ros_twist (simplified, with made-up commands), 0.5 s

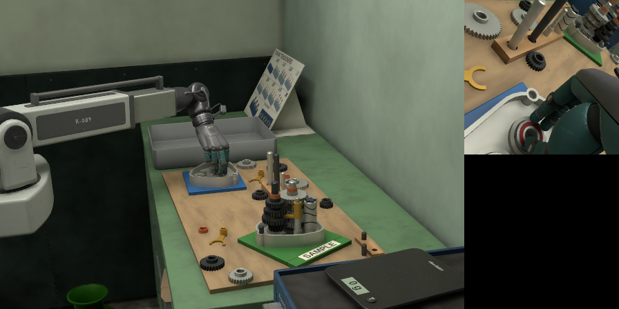R 613 230 63, 0 3 -100, 31 -95 -3, 16, tips 15 33 122, 23 64 123, 6 64 123, -9 31 78, -18 32 69. Base. Camera 305 -1556 695, 18 93 -31, 98 -20 -4

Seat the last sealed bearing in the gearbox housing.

twist: {linear: {x: 0.001, y: 0.001, z: -0.022}, angular: {x: 0.01, y: 0.01, z: 0.00}}
gripper: {position: 0.024}
thumb: {thumb_x: 0.000, thumb_y: -0.004, thumb_z: 0.000}
index: {index_x: 0.000, index_y: 0.000, index_z: 0.000}
middle: {middle_x: 0.000, middle_y: -0.001, middle_z: -0.002}
ring: {ring_x: 0.000, ring_y: 0.000, ring_z: 0.000}
little: {little_x: 0.000, little_y: 0.000, little_z: 0.000}
cmd_vel: {linear: {x: 0.000, y: 0.000}, angular: {z: 0.000}}
